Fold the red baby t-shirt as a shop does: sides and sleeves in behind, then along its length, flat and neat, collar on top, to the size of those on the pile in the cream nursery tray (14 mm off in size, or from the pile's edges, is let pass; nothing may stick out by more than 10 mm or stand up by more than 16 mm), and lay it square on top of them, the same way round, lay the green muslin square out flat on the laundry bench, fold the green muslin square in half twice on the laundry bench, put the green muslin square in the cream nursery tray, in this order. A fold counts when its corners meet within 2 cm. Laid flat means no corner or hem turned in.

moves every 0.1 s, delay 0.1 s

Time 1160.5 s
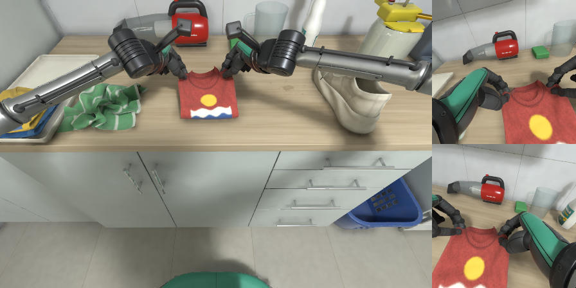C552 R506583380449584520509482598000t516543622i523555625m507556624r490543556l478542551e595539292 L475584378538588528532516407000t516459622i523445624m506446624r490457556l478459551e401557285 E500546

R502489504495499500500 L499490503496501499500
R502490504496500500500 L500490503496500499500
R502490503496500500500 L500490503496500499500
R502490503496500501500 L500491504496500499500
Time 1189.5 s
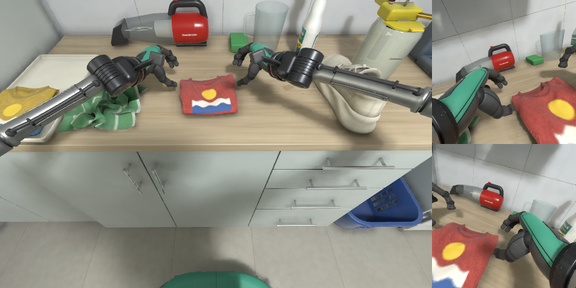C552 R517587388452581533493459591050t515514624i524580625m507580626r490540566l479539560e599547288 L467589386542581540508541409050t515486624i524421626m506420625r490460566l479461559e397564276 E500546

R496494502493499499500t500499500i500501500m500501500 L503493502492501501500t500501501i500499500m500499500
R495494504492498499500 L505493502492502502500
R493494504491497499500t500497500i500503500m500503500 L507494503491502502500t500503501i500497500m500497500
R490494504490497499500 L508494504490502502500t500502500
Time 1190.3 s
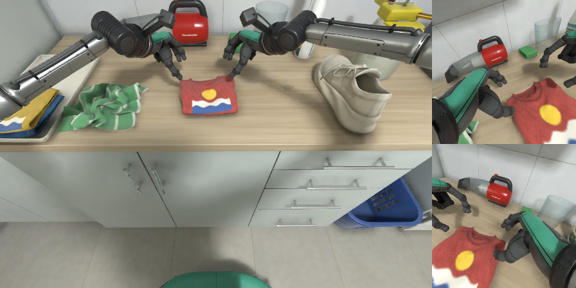C552 R509583390452587508486484598059t515510624i524584625m507584625r490540566l479539560e589533296 L472584388538591515501516401060t515491625i524416626m506416625r490460566l479461559e404555287 E500546

R499499500
hold
hold
hold
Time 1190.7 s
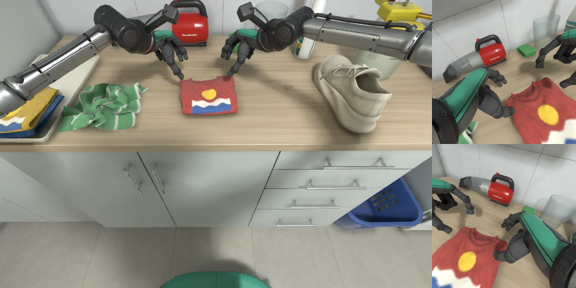C552 R508583390452587506486486598060t515509624i524584625m507585625r490540566l479539560e587533297 L473584388537592513501514401060t515491625i524416626m506416625r490460566l479461559e405554289 E500546

hold
R499500502498499501500t500498500i500502500m500502500 L503500501500501507500t500502500i500498500m500498500
R498501503496497502500 L506499502500501513500t500503500i500497500m500497500
R498502503495497502500t500497500i500503500m500503500 L508498502500501515500
R497503502495497503500 L507500501500501515500t500502500i500497500m500498500e513488511
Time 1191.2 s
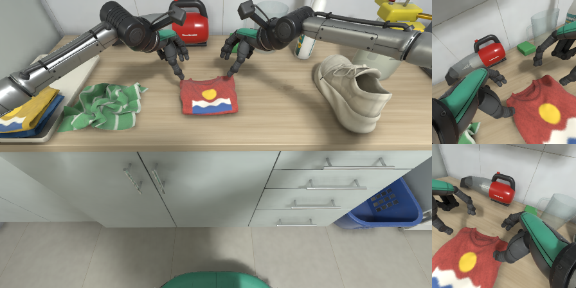C552 R508583391450587502484488598063t515508624i524586625m507586625r490540566l479539560e586534298 L474584389529595513498514401063t515492625i524414626m506414625r490460566l479461559e408553291 E500546

R497502502495498503500t500497500i500502500m500502500 L507500501500501514500
R498502502496498502500i500502500m500502500 L506500501501501513500t500502500m500498500
R497502502496498502500t500498500i500502500 L506501501501501513500
R498503502496498502500t500498500i500502500m500502500 L506501501501500512500t500502500i500499500m500498500
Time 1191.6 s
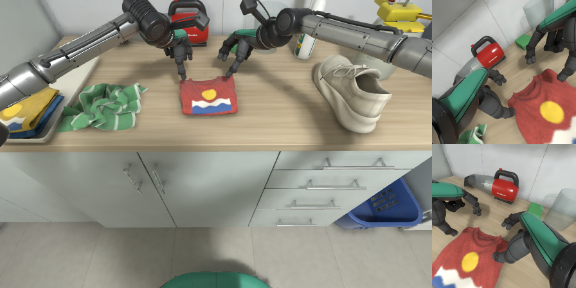C552 R506584391447585494480495598068t515505624i524588625m507588625r490540566l479539560e582537299 L476584390508599513494513401067t515494625i524412626m506412625r490460566l479461559e414549295 E500546

R498504502496498501500t500498500 L505501501501500510500
R498503502496499501500t500498500i500502500m500502500 L504502500501500509500t500502500i500498500
R498504501496499501500 L504502500501501508500m500499500
R499504500496499500500 L504502500501500506500
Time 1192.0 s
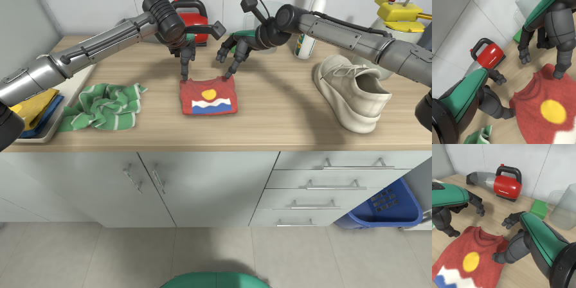C552 R505586392445583487478501598072t515503624i524590625m507590625r490540566l479539560e578540300 L478585390492599514491513401071t515496625i524411626m506410625r490460566l479461559e419547298 E500546

R499504500496500500500 L503502500501500505500
R499503501497500500500 L502503500501500504500
R499504501497500499500 L502504500i500500499
R499505500 L502504499500500502500
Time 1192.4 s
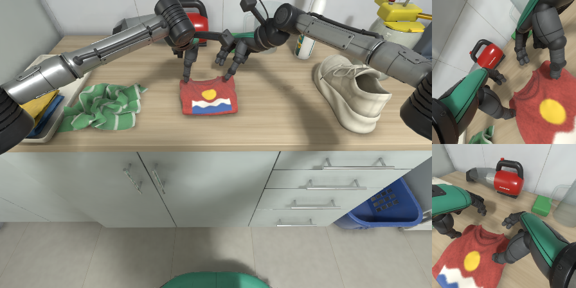C552 R505588392445582482477506597073t515503624i524591625m507591625r490540566l479539560e574541301 L478586390484598515490514401072t515497625i524410626m507410625r490460566l479461559e422547299 E500546

R500506500499500500500 L501505499
R500506500 L501506500500500501500
R500507500 L500508500500500501500
R500508499501500500500 L500509500
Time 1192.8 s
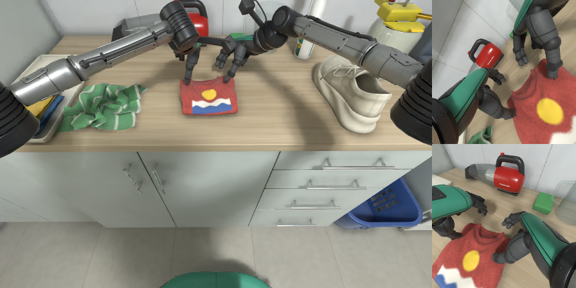C552 R505590392446581480477509597073t515503624i524591625m507591625r490540566l479539560e572542302 L479589390482597515490514401072t515497625i524410625m507410625r490460566l479461559e423548299 E500546

R500509499502500500500 L501509500500500501500
R500509499502500500500 L501510499499500501500
R500509499502500500500 L501511499
R500509500502500501500 L501510500
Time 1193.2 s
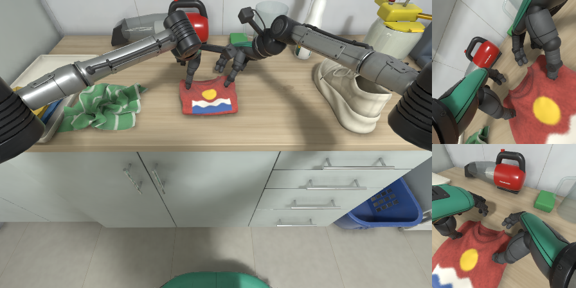C552 R505594392445582482477507597073t515503624i524591625m507591625r490540566l479539560e572544301 L479593390481597515490513401072t515497625i524410625m507410625r490460566l479461559e424549299 E500546

R500505500 L500505500
Lt500500499
L499500500
hold
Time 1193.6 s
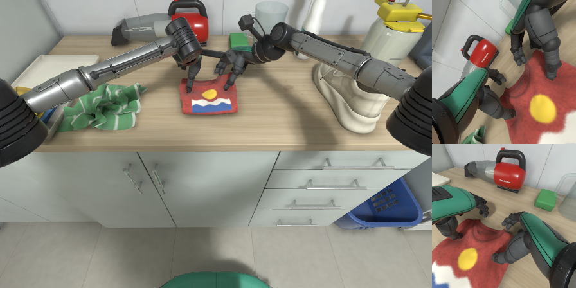C552 R505597392445582483477505597073t516503624i524591625m507591625r490540566l479539560e573546301 L479596390481597514490512401072t515497624i524410625m507410625r490460566l479461559e425550299 E500546

Rt499499500
hold
L500500500
R500500500t499500500
hold
R500500500500501500500
R502500500501505499500t499500500e508493499 L500499499502500500500t500499501
R504500499501509500500 L500499499504500500500
R505500498500510500500 L500499499504501500500
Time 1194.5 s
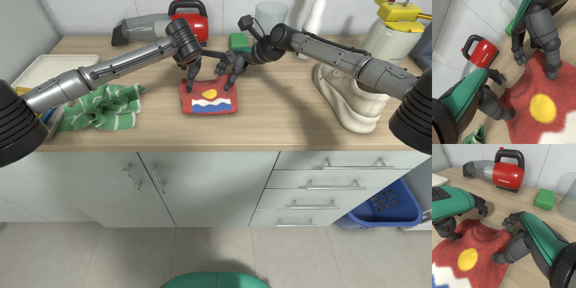C552 R505597392445582485480504598074t515502624i524591625m507591625r490540566l479539560e574545301 L479596390481597515490513401073t515497624i524410625m507410625r490460566l479461559e424550299 E500546

R504500498500509500500t499501500 L501498498504501499500
R503500499500508500500m499500500 L500499498505501499500e492499498
R502500500500507500500 L500499499505501499500
R501500500500505500500
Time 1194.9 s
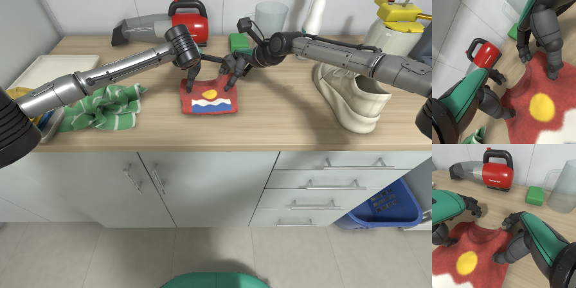C552 R507597392443582493494504600074t515502624i524591625m507591625r490540566l479539560e579541300 L479595390482596522489520403072t515497625i524410625m507410625r490460566l479461559e422551298 E500546

R501500499500503500500t500501500i500499500
R501500499t501506501i500497501m500497500r500500499l500500499
R501500499t501513500i499494500m500494499r500500497l500500497
R500500497499500500500t501519499i499490500m500490499 Lt501500499
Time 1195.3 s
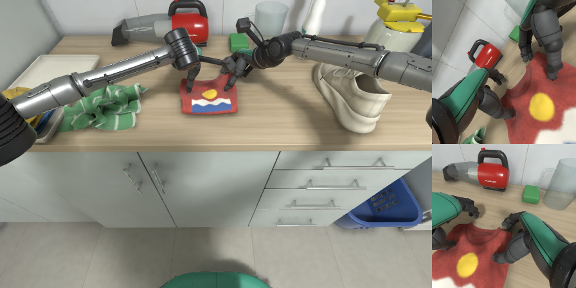C552 R507597392443582496499504600072t515504624i524590625m506591625r490540566l479539559e580539299 L480595390482595524488522403072t515497625i524410625m507410625r490460566l479461559e421551298 E500546

R500500496t501517498i499491499m500491499r500500497l501501497
R500500496t501519497i500488499m500488499r500500497l501501498
R500500496499500500500t501518496i500486498m500487498l501501498
R499500495t500516496i500487498m500488498r500500497l500500498
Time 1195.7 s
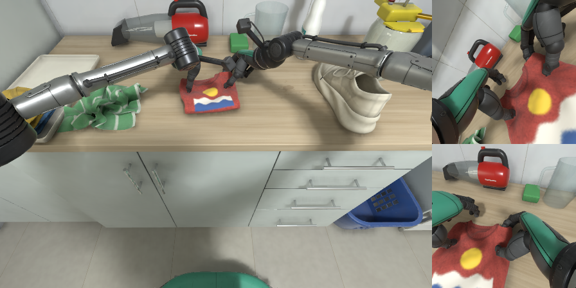C552 R507597391443582496499505600040t516524623i523579625m506580624r490540562l479540556e582539299 L480595390482595524488522403072t515497624i524410625m507410625r490460566l479461559e421551298 E500546

R499500495499500500500t500510498i500491499m500491499l500500498
R500500496499500500500t499501500r500501497l500500498e502495500
R500499497499499500500t499497502i500499501m500498501r500501497l500501498 Lt501500501
R500499497499498500500t499495502i500499501l500501498
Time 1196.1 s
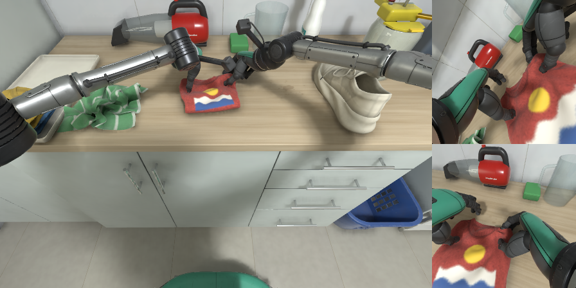C552 R507597389443582494499507600014t517537620i523566624m506567623r490540559l479540553e583538299 L480595390482595524488522403072t515497624i524410625m507410625r490460566l479461559e421551298 E500546

R500500497499498500500t499496502i500500501m500500501r499501498
R499500497498497500500t499497501m500499501r499502499
R499500497498497500500t500497501r500501501l500500501 Lt501500500
Rr500500503l500499502
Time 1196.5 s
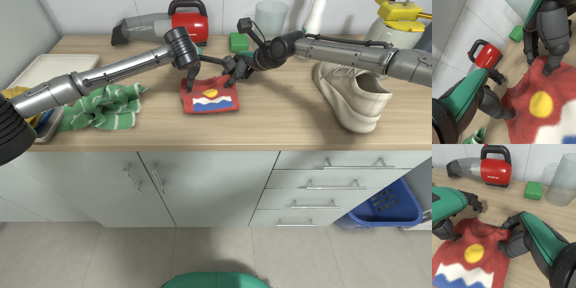C552 R507597387443582491496509600018t516533623i523566625m506567624r490542556l478541551e583538299 L480594390482595524488522403072t515497625i524410625m507410625r490460566l479461559e421551298 E500546

Rt500497501r500499504l501499503
Rl501499503
Rm500501501r500499503l501499503
Rt499498501
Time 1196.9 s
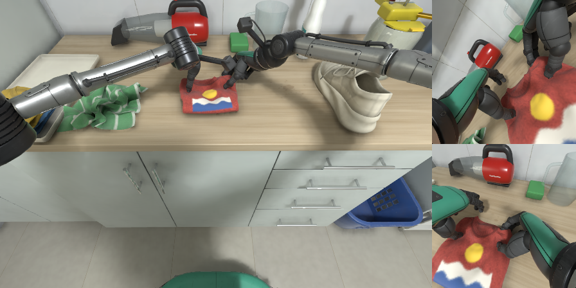C552 R507597387443581489495509599020t516530623i523566625m506566624r490541560l479540554e583538299 L479595390482595524488522403072t515497625i524410625m507410625r490460566l479461559e421551298 E500546

Rr500499502l500500502
Rr500500502
Rl500500501
hold
Rr500500501l500499501
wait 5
R500500499500498500500 Lt500500499
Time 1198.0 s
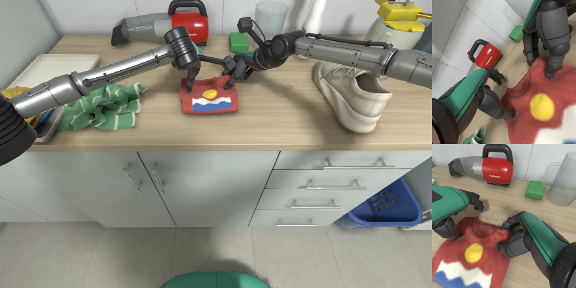C552 R507597387443581489495509599022t515529624i523566625m506567625r490541564l478539558e583538299 L480595390482595524488522403072t515497625i524410625m507410625r490460566l479461559e421551298 E500546

R500500498499496500500m500498500r500500502l501500501
R500500498498496500500t500504499m500498499 L500501500
R499500498499496500500t501512497i500496499m500494498r500500499l500501499
R499500498499496500500t501516495i500494498m500493497r500500497l501500497
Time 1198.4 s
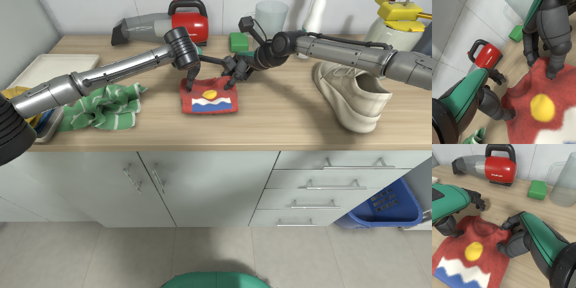C552 R507597386444581486490511599021t515529624i523566625m506565625r490541566l479539559e582539299 L479595390482595524488522403072t515497624i524410625m507410625r490460566l479461559e421551298 E500546

R499499498499496500500l501500497 Lt501500501
R500500498498497499500t500509497i499496499m500496499r500500497l501501497
R500500498498498500500i499496500r500500497l500500498
R500499499498497500500t501507498m499496499l500500498
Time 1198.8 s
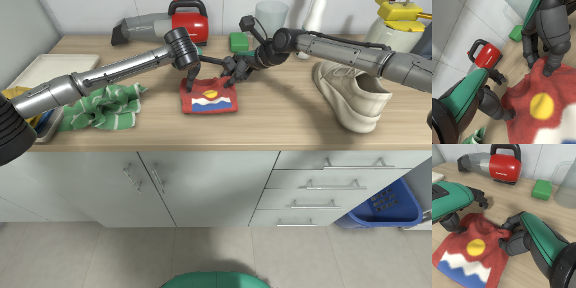C552 R507597385445581481485513598006t516540621i523562624m506561623r490540562l479539556e581541299 L480595390482595524488522403073t515497624i524410625m507410625r490460566l479461559e421551298 E500546

R500500499498497500500t501509497i500495499m499495499r500500497l500500498
R499500498498497499500t501510497i500494499l500501498
R499500498498497499500i500494498m500494498r500501497l500501498
R500499499499498500500t501511496i499494498m500494498l500501498
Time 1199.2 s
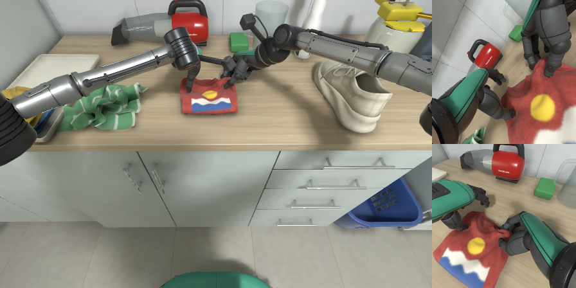C552 R507597384446581476481516597005t516540622i523561624m506560624r490540559l479540553e580541299 L480595390482595524488522403073t515497624i524410625m507410625r490460566l479461559e421551298 E500546

Rt501513496i499493498m500493498
Rt501513495r499501499l500501499
Rm500493497
Rt501515494i499491498m500492497
Ri499491497r500501499
Rt501516494m499491497
Rt501517493i498491497r500501499
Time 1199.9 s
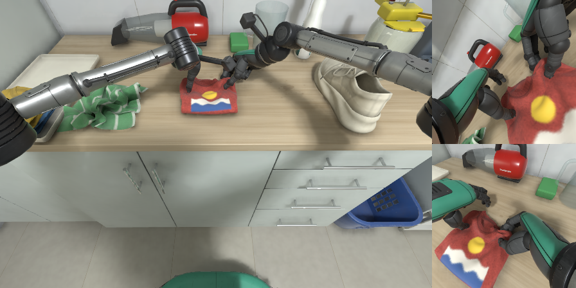C552 R507597384447581475479516596004t516540623i524560625m506559625r490543556l478541551e579542300 L480595390482595524488522403073t515497624i524410625m507410625r490460566l479461559e421551298 E500546

Rm499490496
Ri498491497 Lt501499500
Ri499490497
hold
Lt501500500
Rt501518493
L499500501500499500500
R500500500498500499500 L498502502496495500500
R500500501495499499500 L497503503491492500500
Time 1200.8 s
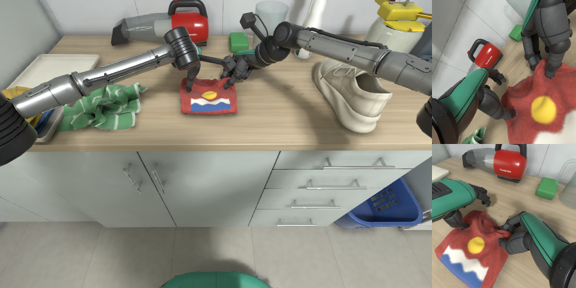C552 R507597384447581474479517596004t516540623i523560625m506559625r490543556l478541551e579542300 L479595390482596523490521403072t515497624i524410625m507410625r490460566l479461559e421551298 E500546

R500500502493499498500i498490496 L497504503489491500500
R500500502492500498500 L497504503489491499500
R499499502492500498500t502519492 L497503502490492499500
R499499501492499498500m500490496 L497503502492493499500
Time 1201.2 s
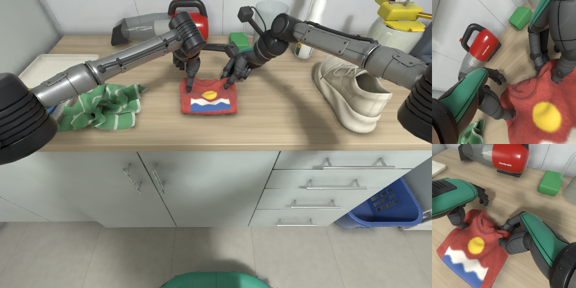C552 R507596384449579465479528594004t516540623i523559625m506559625r490543556l478541551e574541301 L478597390481598504503505400072t515497624i524410625m507410625r490460566l479461559e428549300 E500546

R500499501493499498500 L498503502493494499500
R500499500494499499500 L498502502494495499500
R500499500497500499500 L499501501496497499500
L500501500498498499500t500499500i500502500
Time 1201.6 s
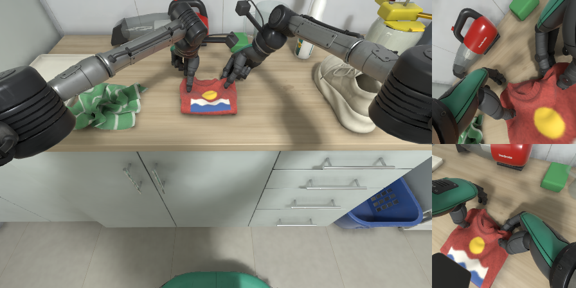C552 R507596384451576457478537590004t516540623i523559625m507558625r490543556l478541551e564541303 L477598391483598492512494401072t515497624i524410625m507410625r490460566l479461559e435548302 E500546

L500500499499499500500i500501500m500501500
Lt500497500i500504500m500503500
L500501497499500500500m500501500
L500501496t500491500i500506500m500504499r500500498l500500499
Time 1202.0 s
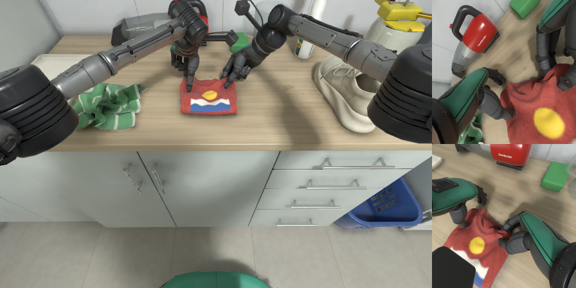C552 R507596384451576457479537590004t516540623i523559625m507558625r490543556l478541551e564541303 L477598390484598490513492401069t515495624i524411625m506411625r490460566l479461559e437547302 E500546

L500501495498500500500t501483499i500510500m500508499r500500497l500500497
L500501495t501483499i500510500m500509499
L500501495498500500500t501480498i499513500m500511499r500500497l501500497
L500501496498500500500t501485498i499511499m500510499r500500497l501499497
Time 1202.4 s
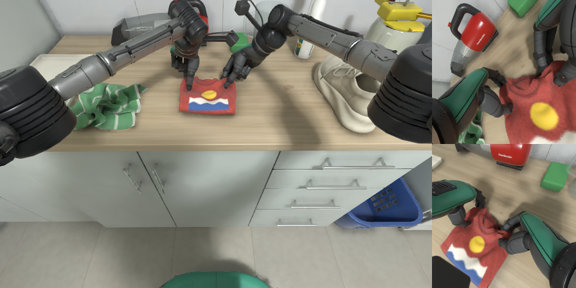C552 R507596384451576457479537590004t516540623i523559625m507558625r490543556l478541551e564541303 L477598388484598488513490401045t516480624i523420625m506419624r490460563l479461557e436548302 E500546

L501501496498501500500t501483496i499513498m500512498
L501501497498501500500t501486496i500512498m499511498r500500497l500500498
L501500497498502500500t501488497i500510499m499509499l500500498
L501500497498503500500i500507499m500507499r500499497l500500498
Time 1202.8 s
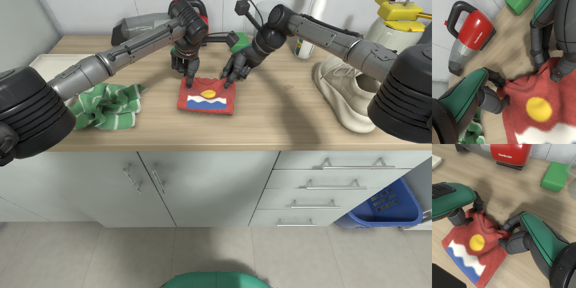C552 R507596384451576457479537590004t516540623i523559625m507558625r490543556l478541551e564541303 L477598387484598485512487402013t516462620i523435623m506433622r490460560l479460554e435548302 E500546

L501500497498503501500t500495499i500506500m500505500l500499498
L501500497498503501500t500497500m500504500
L501500497498503501500t500499500m500502501r500499499l500499499
L501500498497504501500t500499501m500502501l500499499
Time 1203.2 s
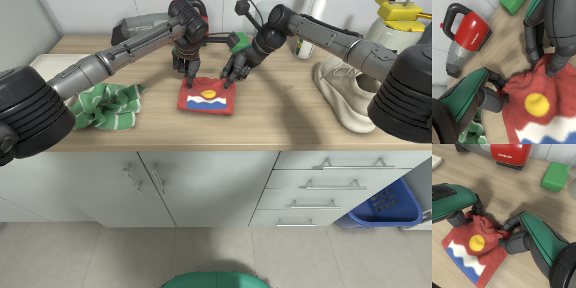C552 R507596384451576457479537590004t516540623i523559625m507558625r490543556l478541551e564541303 L478598385482597483507484402006t516460621i523439624m506438623r490459557l479459552e435548302 E500546

L501500498497504501500t500501501i500502500
L501500497498504501500t500499500i500503500r499499499
L501500497498504500500t500494498i500505499m500504499
L500500498498504500500t500492498i499506499m500505499
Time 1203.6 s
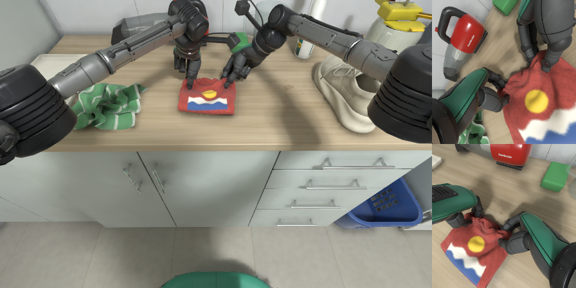C552 R507596384451576457479537590004t516540623i523559625m507558625r490543556l478541551e564541303 L478598384479596481501481402006t516461622i523440624m506439624r490458556l478459551e436547302 E500546

L500500498498503500500t501487496i499508498m500507498r500499500
L500500498498503500500t501487495i499509497m500507497
L500500497498503500500t501486494i499510497m500508497
L500500497499503500500t501485494
